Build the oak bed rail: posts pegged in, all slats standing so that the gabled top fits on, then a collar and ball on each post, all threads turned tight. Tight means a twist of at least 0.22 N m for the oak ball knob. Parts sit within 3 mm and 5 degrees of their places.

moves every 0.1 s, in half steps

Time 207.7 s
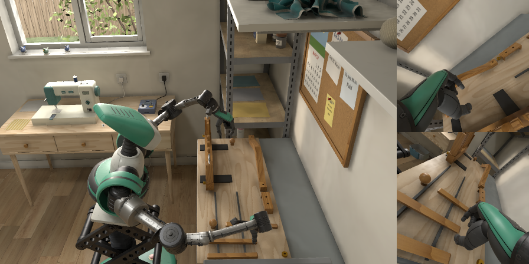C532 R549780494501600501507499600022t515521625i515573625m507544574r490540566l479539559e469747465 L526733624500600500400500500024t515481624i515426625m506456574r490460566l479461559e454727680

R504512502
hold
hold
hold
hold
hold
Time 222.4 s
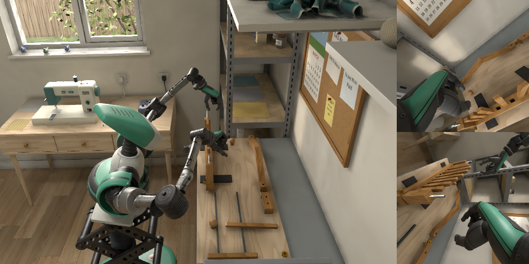C532 R524727572564577502500498600022t515521624i515573626m506543574r490540566l479539560e469710473 L511720668500600499400500500015t515475625i516431625m506457574r490460566l479461560e430729691

R564498409499502511500
R564498409499500511500
R565500407498500513500
R565498407499500511500
R564498409499500511500e499514490
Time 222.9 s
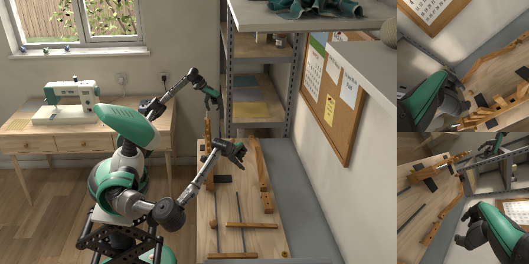C532 R541727547555583502500498600022t515521624i515573626m506543574r490540566l479539560e467718465 L511720668500600499400500500015t515475625i516431625m506457574r490460566l479461560e430729691

R564498409498502510500e502506499
R564500411498502510500e509504508
R560512420499500511500e515508514
R557530431499500511500e516512515
R551552449499502511500e516518515
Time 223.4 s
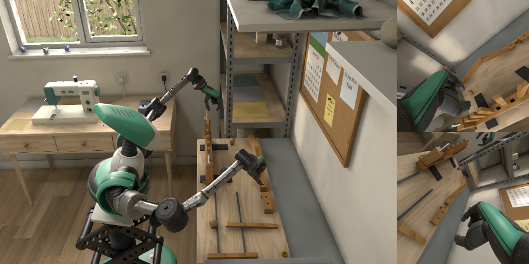C532 R557732525546589501501498600022t515521624i515573626m506543574r490540566l479539560e469720467 L511720668500600499400500500015t515475625i516431625m506457574r490460566l479461560e430729691

R544574465499502511500e520526517
R540590479499500511500e518530518
R538600486499500511500
R538602489499500511500
R536604487499500511500
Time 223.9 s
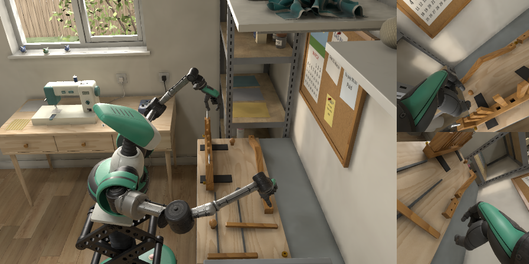C532 R567757520536593501501499600022t515521624i515573626m506543574r490540566l479539560e475729473 L511720668500600499400500500015t515475625i516431625m506457574r490460566l479461560e430729691

R536602487499502511500
R536600487498502510500
R531590490499500508500
R523574493500500506500
R515550495498500504500
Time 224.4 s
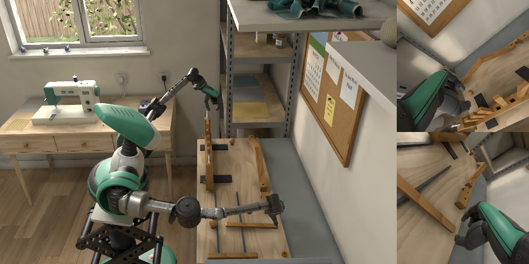C532 R575781517528596500501499600022t515521624i515573626m506543574r490540566l479539560e482738488 L511720668500600499400500500015t515475625i516431625m506457574r490460566l479461560e430729691

R507530496
R502514499
hold
hold
hold
hold
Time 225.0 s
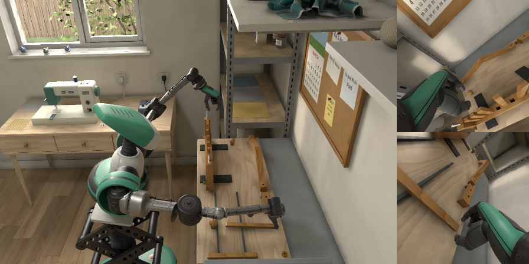C532 R575784517527596500501500600022t515521624i515573626m506543574r490540566l479539560e483739492 L511720668500600499400500500015t515475625i516431625m506457574r490460566l479461560e430729691

R502516499t501505500i500495500
R503534500
R501530502i500495500
R500512500t500504500i500494500
R500500500
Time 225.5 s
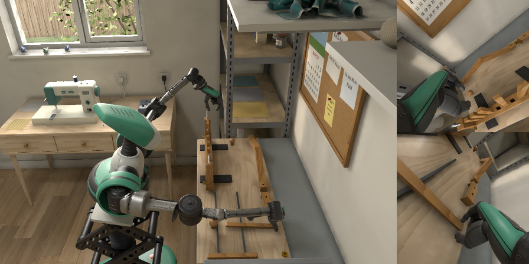C532 R576789517527596500501500600014t515526624i515567626m506543574r490540566l479539560e484741494 L511720668499600499400499500015t515475625i516431625m506457574r490460566l479461560e430729691

Rt500504500i500494500
Rt500504500i500494500
R500500500t500504500i501494500
Rt499500500i500497499
Rt500505499i501494498m500500499r500500499l500500499
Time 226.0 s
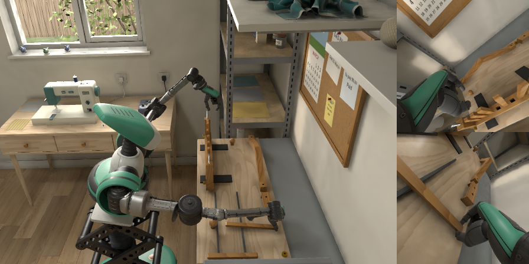C532 R576789517527596500501500600008t515529625i516561626m506543574r490540566l479539560e484741494 L511720668500600499400500500015t515475625i516431625m506457574r490460566l479461560e430729691

R499494498t500509497i501490496m500500497r500500497l500500497
R497486500t501511497l501500497
R494470500t501511497i502489497m500500497r500500497
R492456499m500500497r500500497l501501497e491480465
R484438500m500500497e485472455
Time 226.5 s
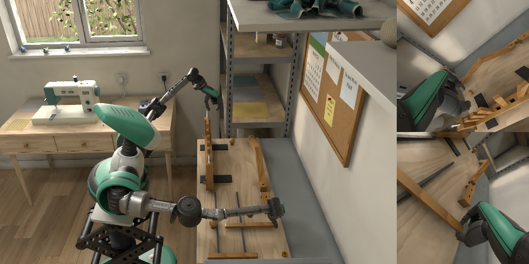C532 R575783517527596500501500600007t515530624i516560626m506543570r490540562l479539556e483739490 L511720668500600499400500500015t515475625i516431625m506457574r490460566l479461560e430729691

R476426500i501490497m500500497r500500497l500500498e481470450
R467412499m500500497r500501497l500500498e476466447
R457408499502500499500
R449410499502500496500m500500497r500501498l500501498
R442414500500500494500
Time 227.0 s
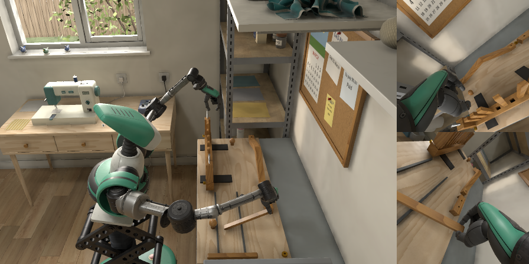C532 R565761517529596500501500600007t515530624i516560626m506544566r490541558l479540553e476731474 L511720668499600499400499500015t515475625i516431625m506457574r490460566l479461560e430729691

R436422499501500489500m500500497r500501498
R432430500500500482500e443484427
R431440499499500474500m500501498l500501499e435488427
R429448500501498470500r499501499e432494432
R428452501500498466500
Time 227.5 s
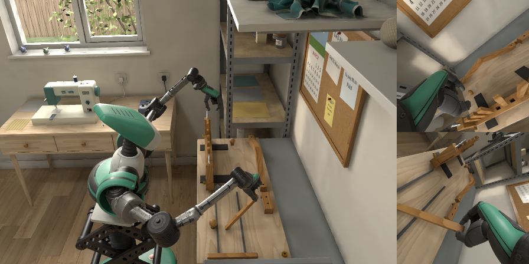C532 R548744517547588499502500600007t515530624i516560626m506544563r490542556l478541551e460727455 L511720668499600499400499500015t515475625i516431625m506457574r490460566l479461560e430729691

R426454503500500463500
R429456506501500465500
R438456508500498466500
R456460514500498469500
R472466519501498473500
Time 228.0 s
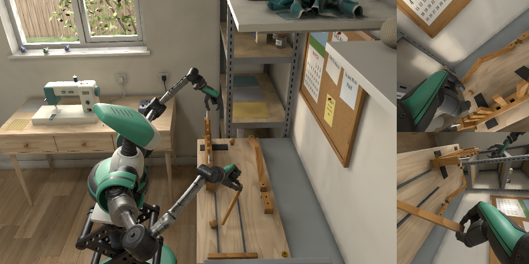C532 R532731519574568499501500600007t515530624i516560626m506545563r490543556l478541551e443729444 L511720668500600499400500500015t515475625i516431625m506457574r490460566l479461560e430729691

R486480515
R497492505500500494500
hold
hold
hold
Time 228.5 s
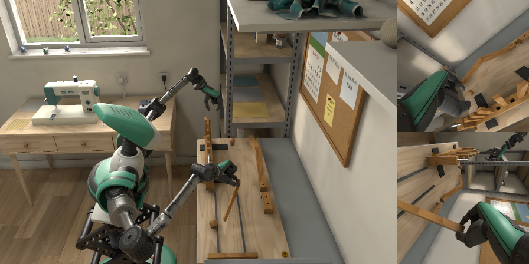C532 R531728521578562499501500600007t515530624i516560626m506545563r490543556l478541551e441729443 L511720668500600499400500500015t515475625i516431625m506457574r490460566l479461560e430729691

hold
R505492522500500494500
R511484546500500487500
R514484569500500487500e541480523
R515488582499500490500
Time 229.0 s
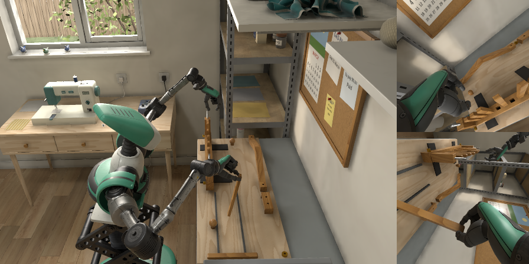C532 R533726529582557499501500600007t515530624i516560626m506545563r490543556l478541551e447727446 L511720668500600499400500500015t515475625i516431625m506457574r490460566l479461560e430729691

R510490594499498490500
R502492601501498492500
R494492607502500493500
R489492610500500494500e558470561
R487494611499500493500e554468567
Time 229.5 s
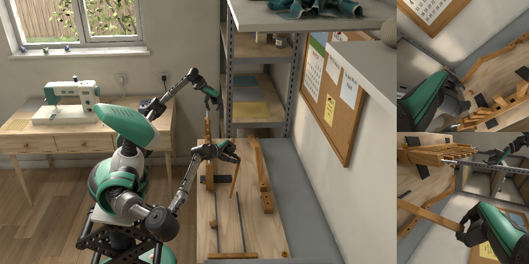C532 R534724557585552499501500600007t515530624i516560626m506545563r490543556l478541551e463720460 L511720668500600499400500500015t515475625i516431625m506457574r490460566l479461560e430729691

R487492611501500492500e550470571
R487494611502498493500
R487492608500498494500
R487494608499500493500
R487494611501500492500e532480596
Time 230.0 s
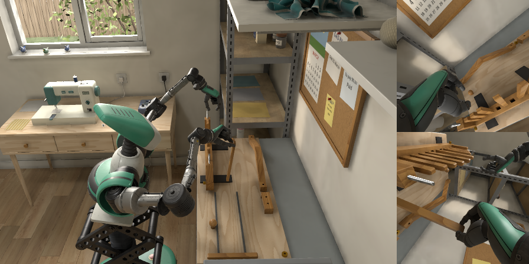C532 R531722586588547499501500600007t515530624i516560626m506545563r490543556l478541551e476714482 L511720668500600499400500500015t515475625i516431625m506457574r490460566l479461560e430729691

R487494611502498493500e522476597
R489492610500498494500
R486490610501500492500
R483494606501500492500
R476494602501498492500
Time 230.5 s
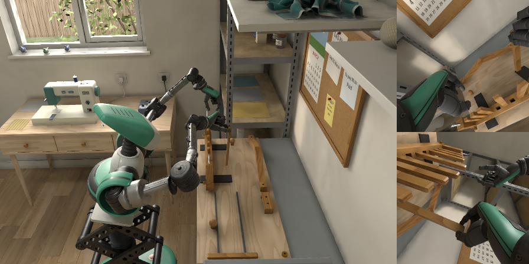C532 R528720616591542500501500600007t515530624i516560626m506545563r490543556l478541551e480709510 L511720668500600499400500500015t515475625i516431625m506457574r490460566l479461560e430729691

R468494595e480474588
R457494582500498494500e471464574
R446496570502500493500e472474563
R439500552500500494500e478484551
R436502536499500496500e476478536
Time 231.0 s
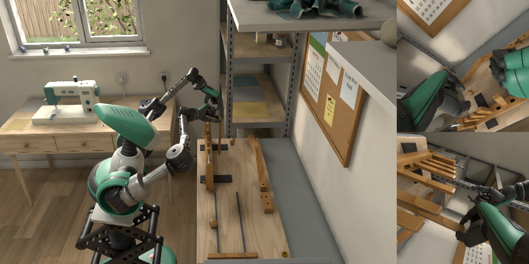C532 R516719637593537500500500600007t515530624i516560626m506545563r490543556l478541551e474703529 L511720669500600499400500500015t515475625i516431625m506457574r490460566l479461560e430729691

R439502524e473470523
R445506513500498497500e478474514
R459506504e488486508
R470504502
R482504500
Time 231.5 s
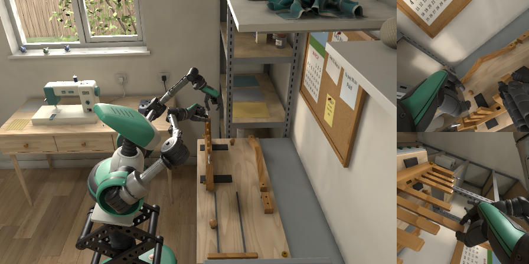C532 R504721641594535501499500600007t515530624i516560626m506545563r490543556l478541551e469698533 L511720668500600499400500500015t515475625i516431625m506457574r490460566l479461560e430729691

R489502499
hold
hold
hold
hold
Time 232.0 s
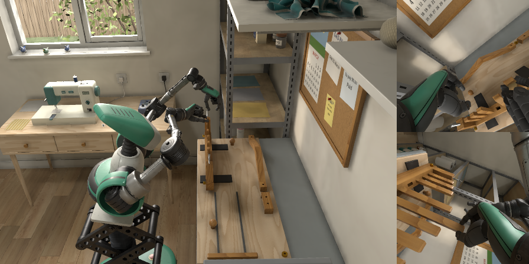C532 R502721641594535501499500600007t515530624i516560626m506545563r490543556l478541551e469698533 L511720668500600499400500500015t515475625i516431625m506457574r490460566l479461560e430729691

hold
R498500501
R500502503
R501506504
R501506504
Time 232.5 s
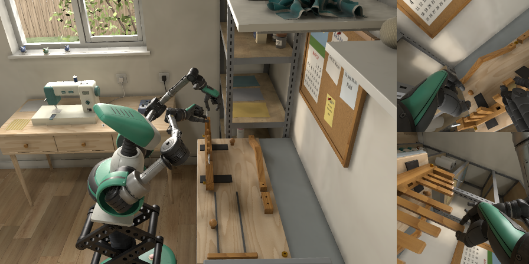C532 R502722641594535501499500600007t515530624i516560626m506545563r490543556l478541551e469698534 L511720668500600499400500500015t515475625i516431625m506457574r490460566l479461560e430729691

R501504504
R500502503
R500502500
hold
hold
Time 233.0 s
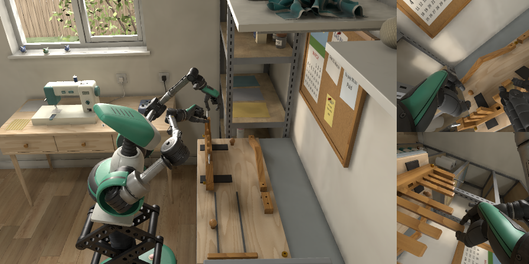C532 R503723642594535501499500600007t515530624i516560626m506545563r490543556l478541551e469699535 L511720668500600499400500500015t515475625i516431625m506457574r490460566l479461560e430729691

hold
hold
hold
R500500500500498500500
R500502500
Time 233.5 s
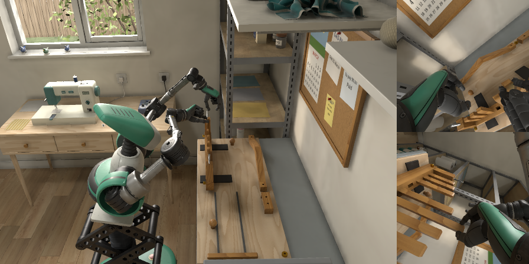C532 R503723642594535501499500600007t515530624i516560626m506545563r490543556l478541551e469699534 L511720668500600499400500500015t515475625i516431625m506457574r490460566l479461560e430729691

R500506500
R500508500
R498508501
R498510501
R498510501499500498500
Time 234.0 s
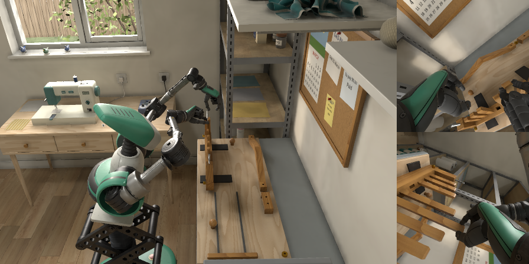C532 R503725642594535502498500600007t515530624i516560626m506545563r490543556l478541551e470700535 L511720668500600499400500500015t515475625i516431625m506457574r490460566l479461560e430729691

R497510500
R497510500
R498512501
R500512500
R499512498
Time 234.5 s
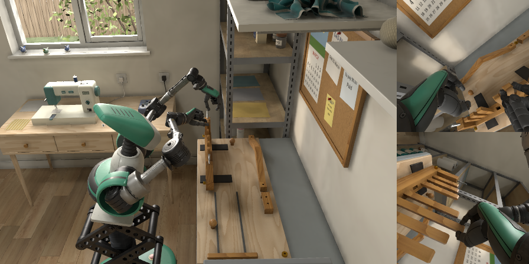C532 R503728643594535501498500600007t515530624i516560626m506545563r490543556l478541551e470701535 L511720668500600499400500500015t515475625i516431625m506457574r490460566l479461560e430729691

R499510498
R500510500
R500510500
R500510500
R500508500
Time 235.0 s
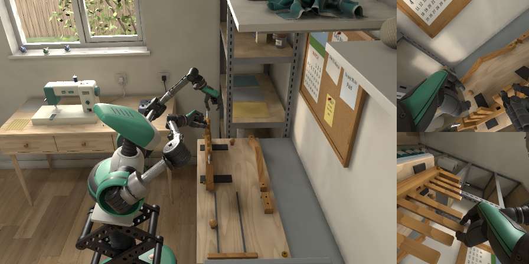C532 R503731643594535501498501600007t515530624i516560626m506545563r490543556l478541551e471702536 L511720668500600499400500500015t515475625i516431625m506457574r490460566l479461560e430729691

R499506498
hold
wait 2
Rt501509498i501493498
R498500501t500503499i500498499
R497500500t500499500i500501500
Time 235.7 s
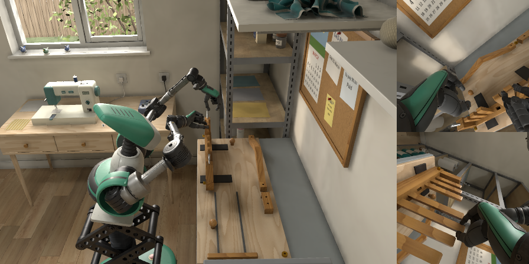C532 R502732642594535501498500600008t515530624i515561626m506545563r490543556l478541551e471702536 L511720668500600499400500500015t515475625i516431625m506457574r490460566l479461560e430729691

R494498500t500498500i500501500
R492496499t501498500i500501500e494490500
R489494496t501498500i500502500
R489488483500500503500t500495500i499507500m500500502r500499501l500499501
R491480468t500492500i500510500r501497503l501498503
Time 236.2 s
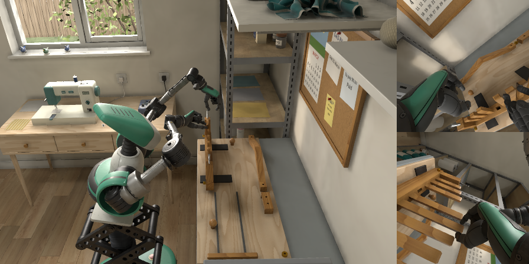C532 R500731641593536501498501600013t515526624i515565626m506545563r490542556l478541551e471701534 L511720669500600499400500500015t515475625i516431625m506457574r490460566l479461560e430729691

R500474445501500507500t500494500m500499507r500498506l501498505
R509470427501500510500t500497500m500500506
R518470411499500514500m500500506r500500503e513488407
R528474400499500514500m500500505r500500502l500500502e509494397
R534478395499502514500m500499504r500500502e508504393
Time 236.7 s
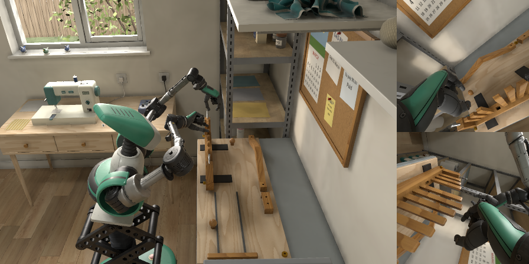C532 R503724621590544502498500600023t515520624i515573626m506544572r490540562l479539556e474698513 L511720668500600499400500500015t515475625i516431625m506457574r490460566l479461560e430729691

R535484394500502516500m500500502r500500502l500500502e503512392
R534488392500502516500m500500501r500500502e496516393
R534496392499502514500r500500502l501500502e490524393
R534496392499500514500r500500502e481526398
R534498392500500516500e475530403
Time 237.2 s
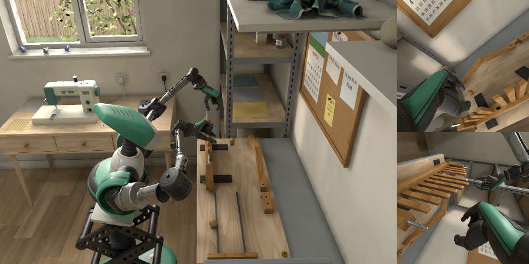C532 R511722593584555502498500600023t515520624i515573626m506543574r490540565l479539559e472703485 L511720668500600499400500500015t515475625i516431625m506457574r490460566l479461560e430729691

R534502395500502516500
R532512399499502514500
R530526403499500514500
R530538406497500515500
R530550412497502515500e464540439
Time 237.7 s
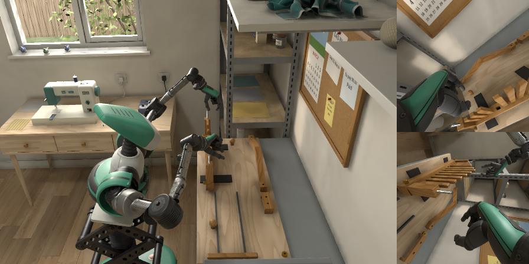C532 R519728566576565502498500600023t515520624i515573626m506543574r490540566l479539559e464715463 L511720668500600499400500500015t515475625i516431625m506457574r490460566l479461560e430729691

R528556418499502514500
R522552431500500513500
R517546446499500511500
R512534461
R508522475498500504500
